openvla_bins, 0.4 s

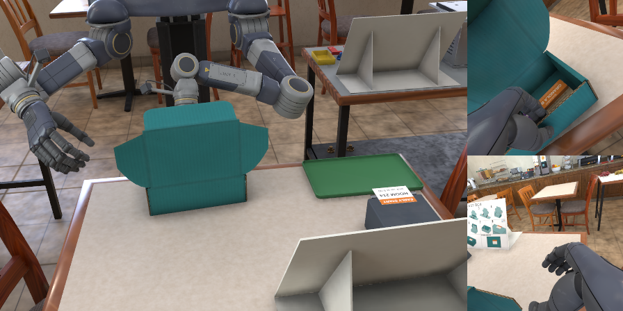R -305 -12 977, 76 53 36, 9 47 -88, 58, tips 15 10 125, 21 83 125, 4 83 125, -12 84 121, -27 86 109. L -128 12 1233, 4 87 50, -6 -49 87, 0, tips 16 -41 124, 20 -54 124, 5 -52 126, -13 -50 122, -27 -51 109. Base. Camera 1428, -4 -87 -50

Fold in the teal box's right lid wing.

126 160 122 101 172 108 155 128 128 128 128 128 128 128 128 128 128 128 128 128 128 128 128 128 128 128 128 128 1 128 128 128 128 129 127 128 130 127 129 129 127 128 128 128 128 128 128
